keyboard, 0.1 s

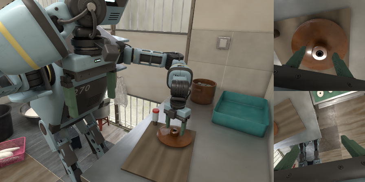R -102 193 378, 0 100 0, -58 0 -82, 110. L 182 484 672, 0 100 0, 69 0 -72, 70. Base. Camera 540, 0 40 92, 100 -1 0

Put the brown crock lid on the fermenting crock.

L> f4 x40
